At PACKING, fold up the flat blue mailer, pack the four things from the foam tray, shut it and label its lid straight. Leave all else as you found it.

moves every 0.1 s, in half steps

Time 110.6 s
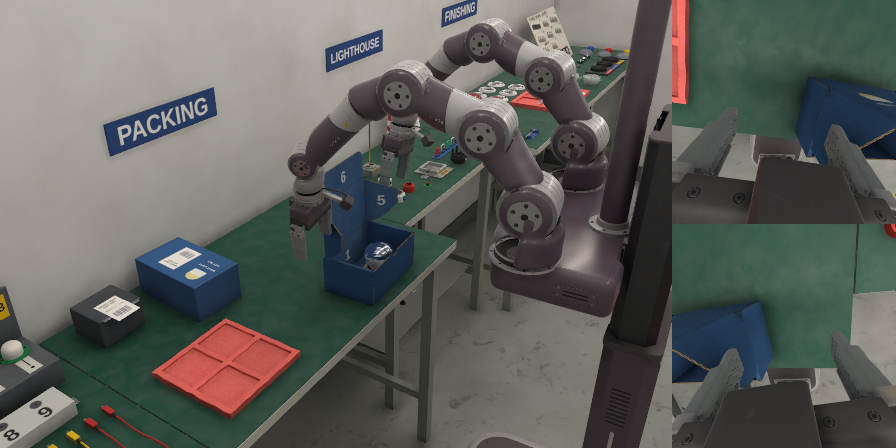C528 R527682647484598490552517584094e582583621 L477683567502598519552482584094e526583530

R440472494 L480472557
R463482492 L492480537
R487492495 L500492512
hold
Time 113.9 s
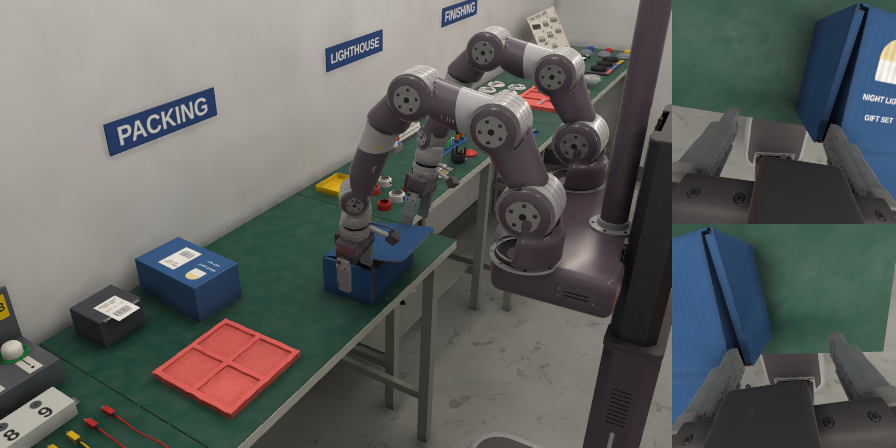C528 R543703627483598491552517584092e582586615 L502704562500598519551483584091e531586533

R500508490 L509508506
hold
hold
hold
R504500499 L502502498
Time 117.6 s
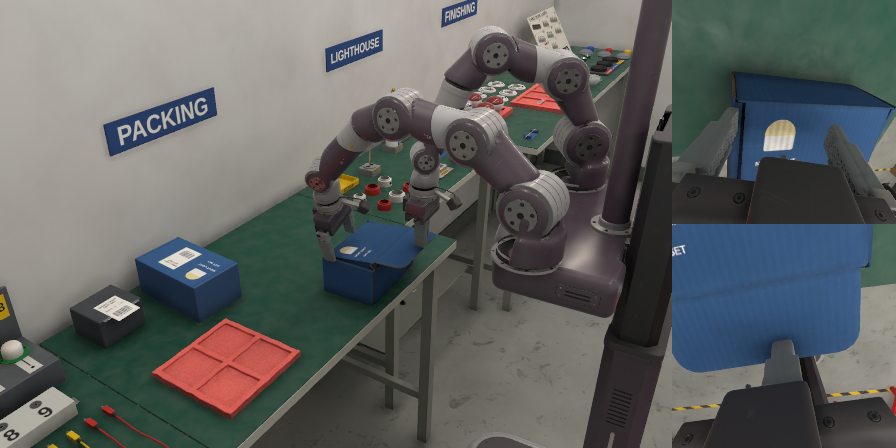C528 R543699587500600500553500585000e575581587 L493701595517595527550468581092e524601548

R498500500
hold
R498524500
R498564500
R498590500
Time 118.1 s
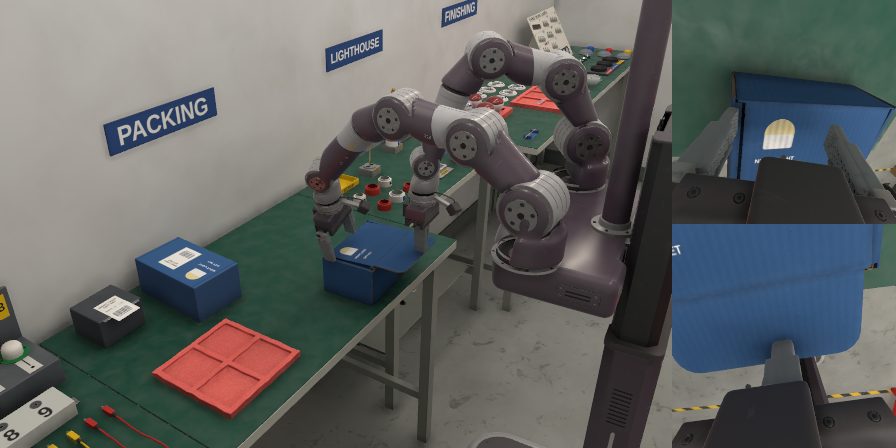C528 R543705587500600500553500585000e572585587 L493701595517595527550468581092e524601548

R498592500
R502580498
R502560498
R500536500
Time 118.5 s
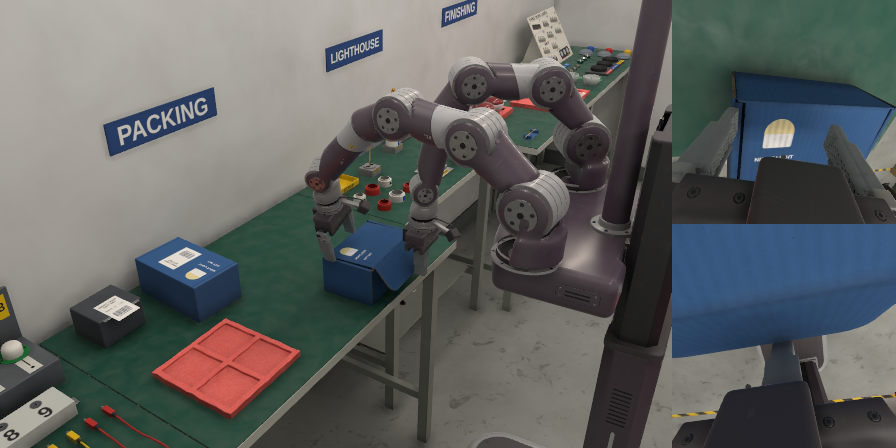C528 R543721587501600500553499585000e565598587 L493701595517595527549468581092e524601548

R496514501
R496488499
R500460498
R498438498
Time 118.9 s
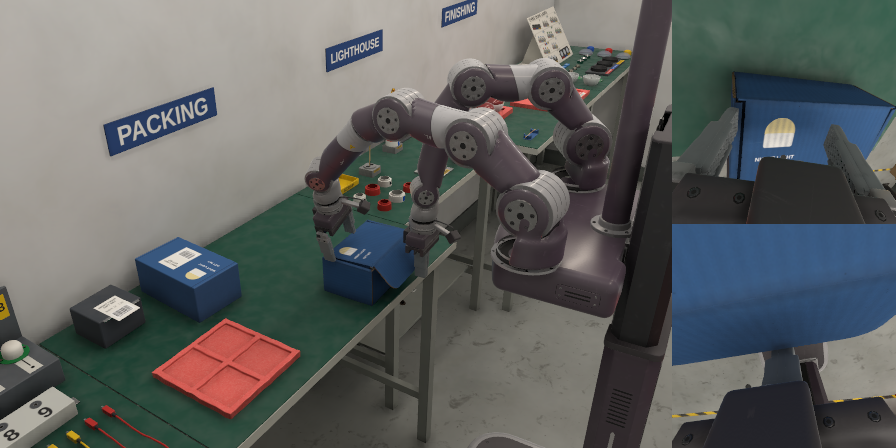C528 R544719586500600500553500585000e566596587 L493701595517595527549468581092e524601548

R498430500
R489436506
R474446515
R458462524
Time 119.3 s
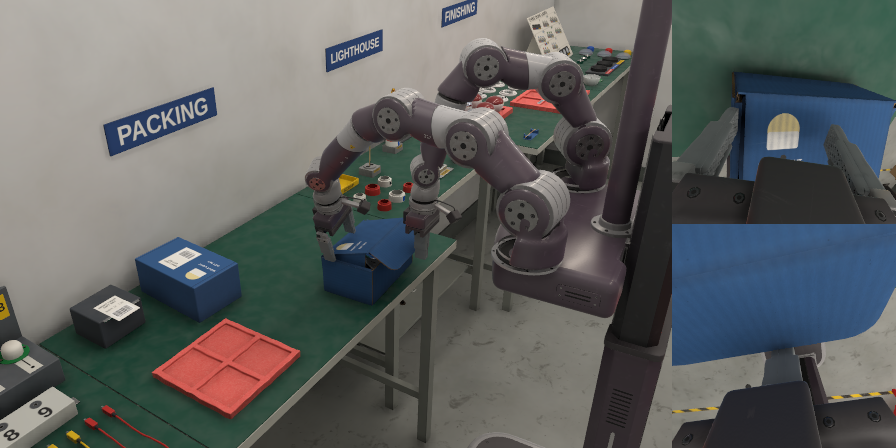C528 R542707588500600500553500585000e571586588 L493701595516595527549468581093e524601548

R447474530
R444484533 L502518500
R446492532
R458496524
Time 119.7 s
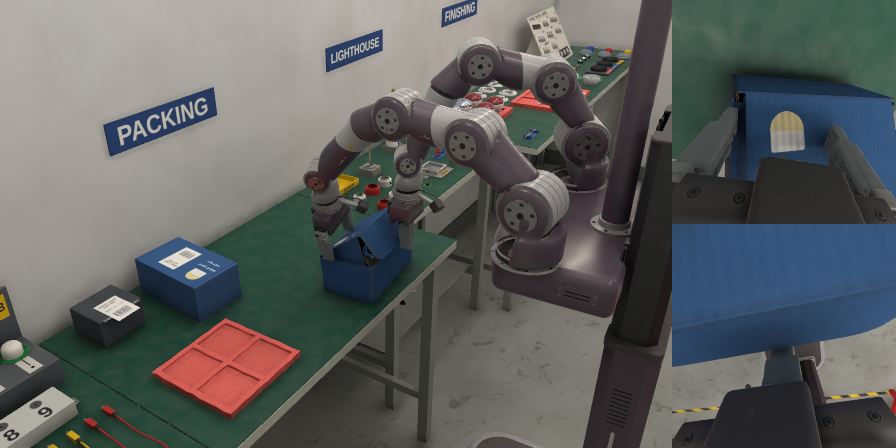C528 R533704593501600500553500585000e569588591 L493701596517594529549466581094e524601547

R474494515
hold
R496496501
hold
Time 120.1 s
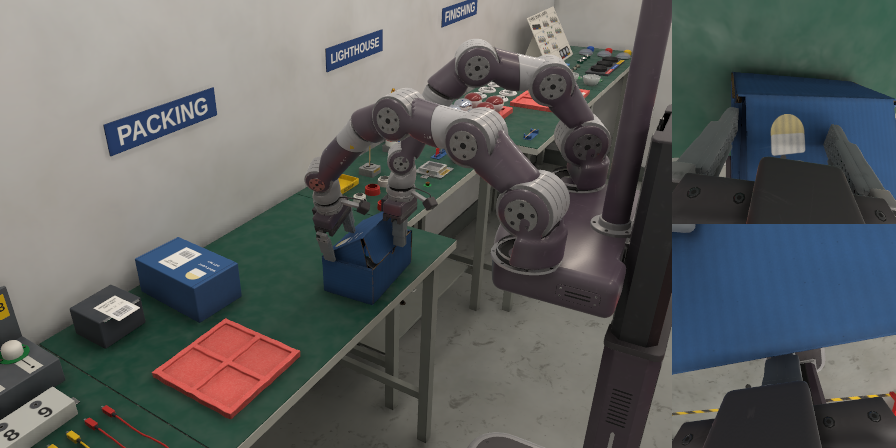C528 R530703595500600500553500585000e568588592 L493701595517595528549467581092e524601547

hold
R494500507500498500500
R493500513500496500500
L502518500496502501500
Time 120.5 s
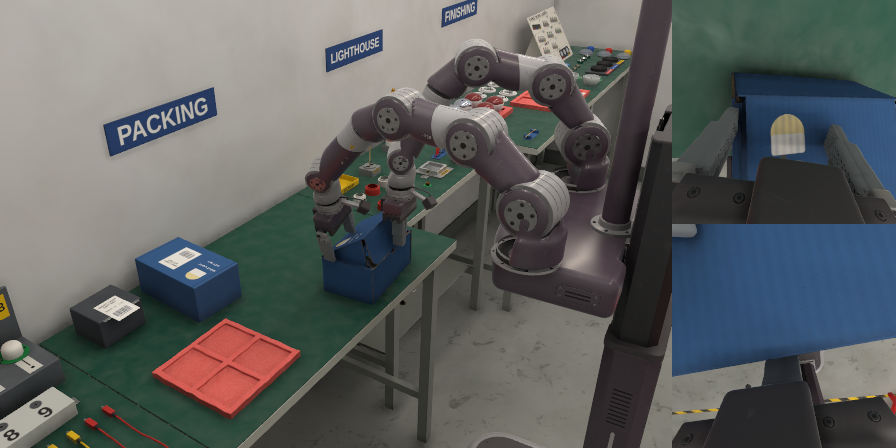C528 R530703596500600500552500586000e568588593 L493701595516595528550468581092e524601547

L502520500489500506500
L502522500484500509500
R498500502 L504522501486502509500
L504520501488502508500
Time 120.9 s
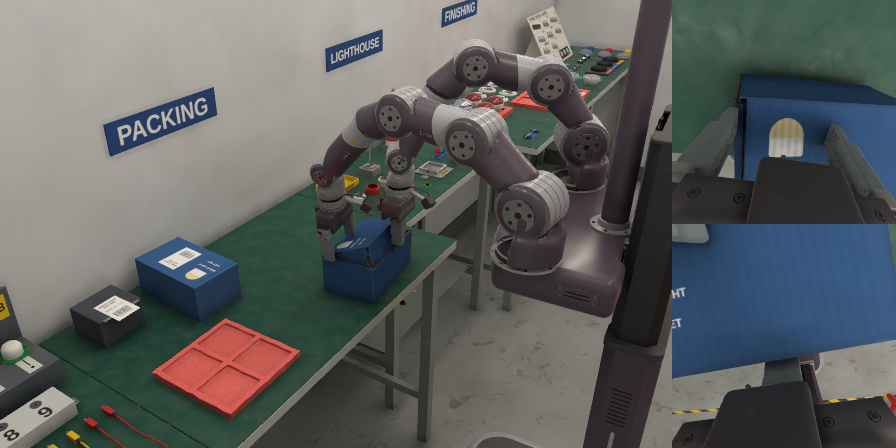C528 R529703597500600500551500586000e568589593 L493703595510598517551480584093e526601551

R500498500 L504518501489502506500
R509496494 L504516501493500505500
R518488490 L504514501497500504500
R524470495 L504514501
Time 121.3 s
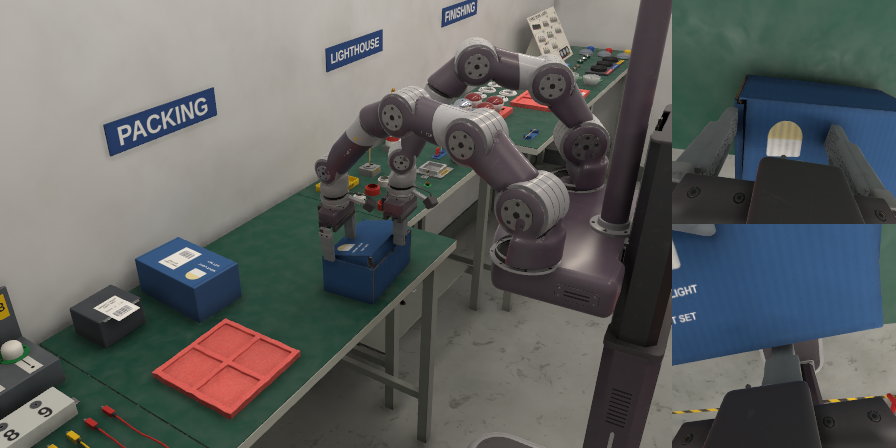C528 R531702596500600500551500586000e569587592 L493704595506599510552488585093e528602553

R519452506
R510446520
R499450533
R480472539
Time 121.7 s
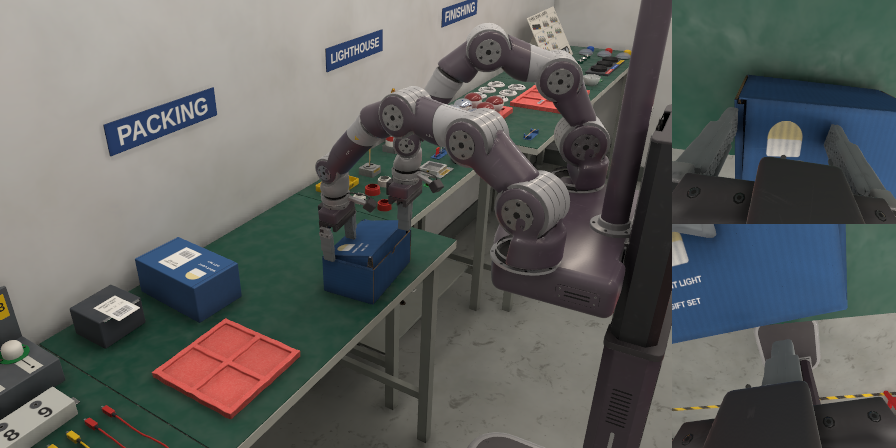C528 R533692599500600500551500586000e575580594 L493704595506599510552488585093e528602553

R467492540
R474502527
hold
hold
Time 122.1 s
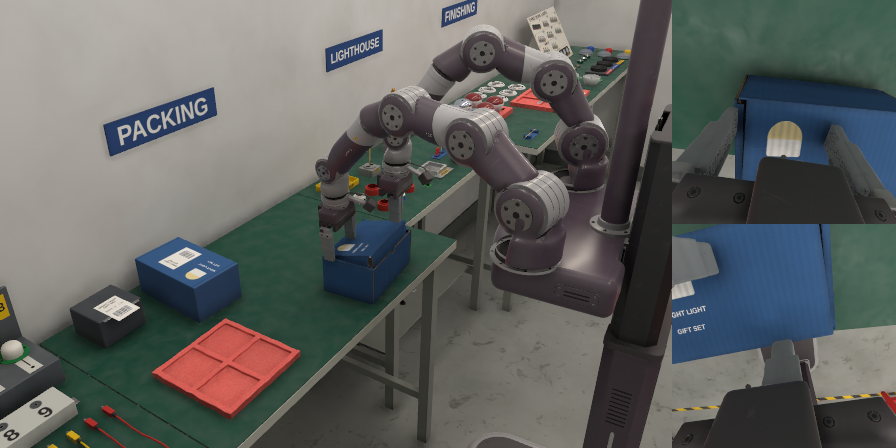C528 R528691605500600500551500586000e573582597 L493704595506599510552488585093e528602553

hold
hold
R495524505500496500500
R492548509500494500500
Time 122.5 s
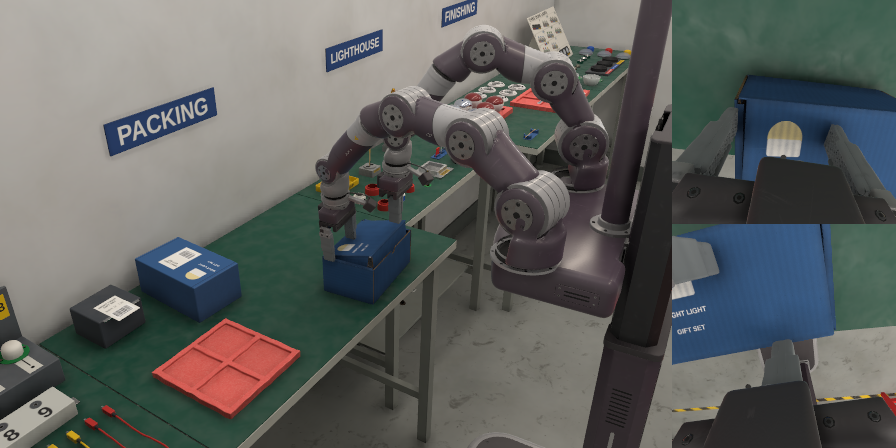C528 R528693605500600500550500586000e572583597 L493704595506599510552488585093e528602553

R494558507
R498550502
R500538500
R500526500
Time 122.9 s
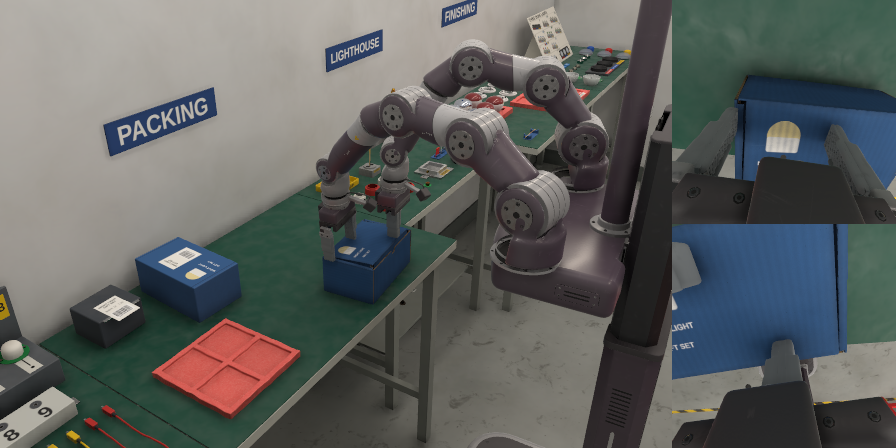C528 R527703606501600500549500587000e567590599 L493704595505599509552489585093e528602554

R500514500
hold
hold
hold
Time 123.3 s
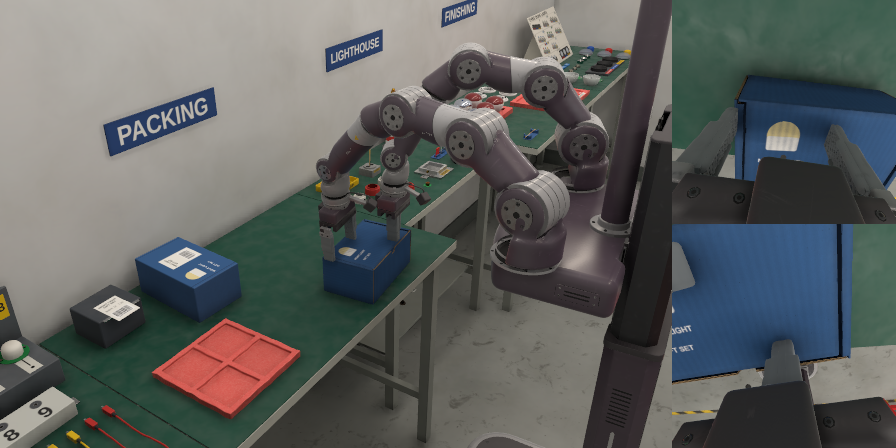C528 R527705606500600500549500587000e567591599 L493704595505599509552489585093e528602554

R502464502 L502478500491496504500
R502432509 L501448496483490511460
R508424530 L496444479493480515460
R516442552 L495468456505472513460
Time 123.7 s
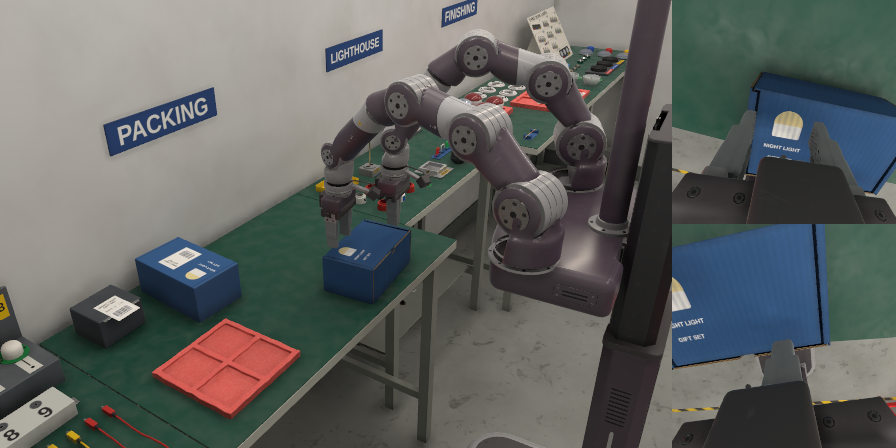C528 R527694610500600500549500587000e571584599 L493696592497600503543498590054e532596554

R516458571 L489482445514468513474
R516474579 L485486444516468513500
R515482585 L485486444516468513500
R517484585 L487486446514470511500
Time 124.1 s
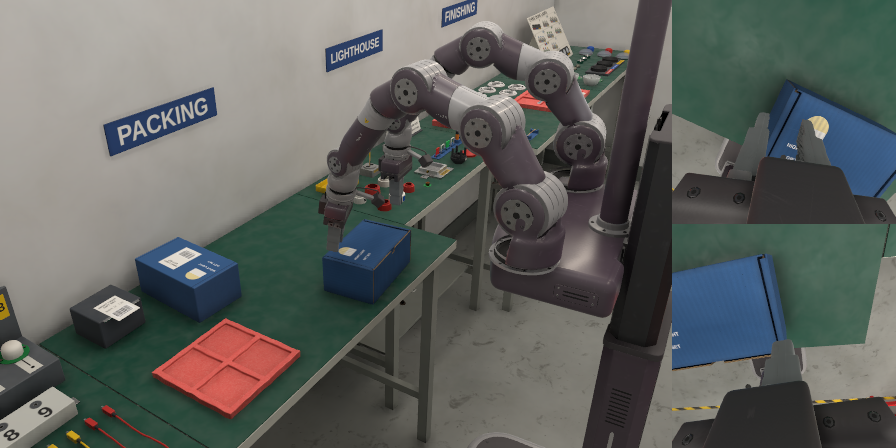C528 R530688627500600499549501587000e576582608 L489694581486598512522491597032e533587544

R517484585 L489486445514468511500
R518484579 L489486445516468511500
R513490548 L487488446516468511500
R505496517 L485488446516468511500
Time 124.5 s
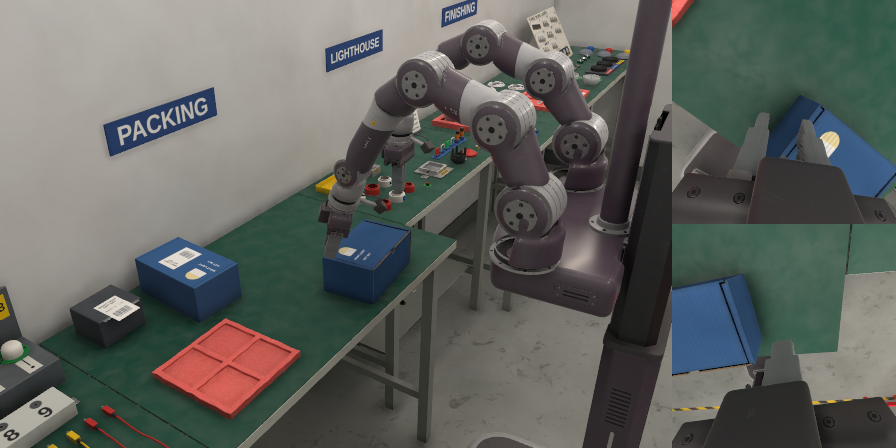C528 R532686640500600499549501587000e578582615 L486691569474595518499481598032e535581536

L481490445516468511500
L476492446516468513500
R500498498502500500500e498504500 L472494449516468513500e491492476
Re500502500 L469496451516470511500e488498479
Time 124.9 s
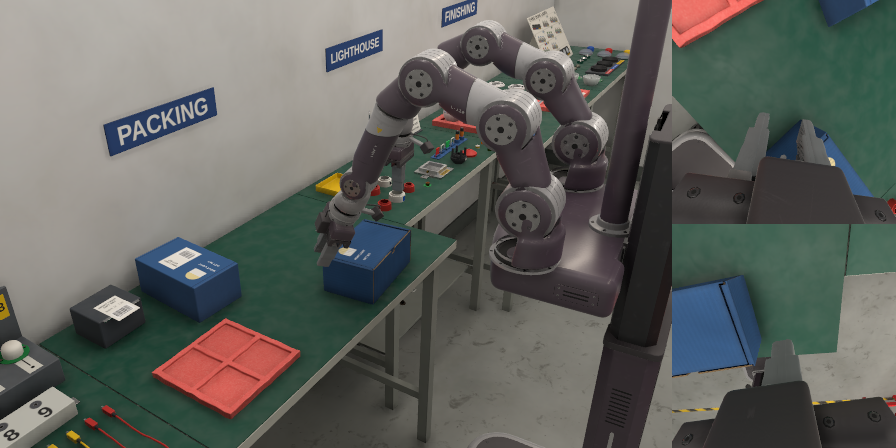C528 R532686640500600500549500587000e578583615 L481690559461590521479469593032e536578530

L465500454516470511500e484506478
L460500455518470512500e484512480
L455504460518468514500e477516483
L452506464520470514500
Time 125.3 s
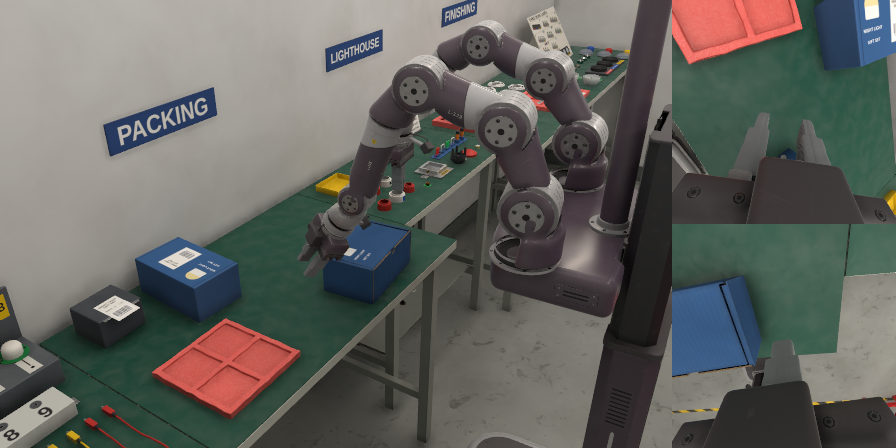C528 R532686640500600500549500587000e578583615 L474690551450584522465457583032e532580525

L447510469520470514500
L442512474521472515500
L435516476523478517500
L429518477527484520500
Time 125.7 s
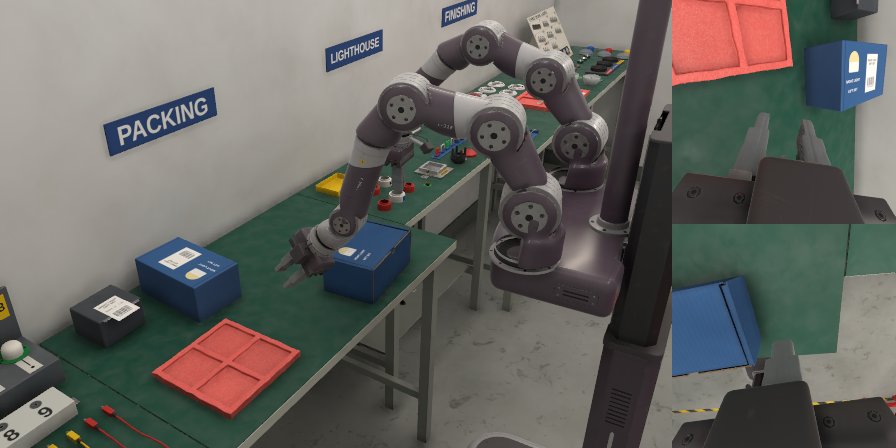C528 R532686640500600500549500587000e578583615 L459694545436573525456439566032e525587522

L423520476530488521500
L422520474531492519500
L420522473533496517500
L422520474534498515500
